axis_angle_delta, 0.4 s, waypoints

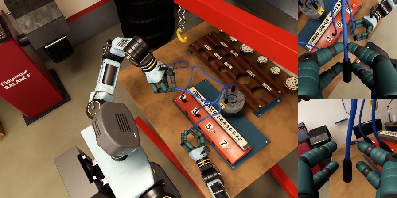R 365 -6 145, 21 97 12, 94 -17 -30, 30, tips 18 -23 131, 19 23 131, -19 23 131, -19 -23 131. L 342 101 434, 27 -38 -88, -82 -57 0, 3, tips 18 7 132, 19 -12 132, -19 -13 130, -19 11 130. Base. Camera 81 -326 1215, 19 48 -86, 83 -55 -12

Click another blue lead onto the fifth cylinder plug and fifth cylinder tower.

right position: 0.0 0.0 0.0; gripper: 1.5; thumb: 0.0 0.8 0.0; index: 0.0 -0.8 0.0; middle: 0.0 -0.5 0.0; ring: 0.0 0.6 0.0
left position: 0.0 0.0 0.0; gripper: 0.0; thumb: 0.0 -3.6 -2.8; index: 0.0 4.8 -4.4; middle: 0.0 4.4 -3.8; ring: 0.0 -4.3 -3.8
base: 0.0 0.0 0.0
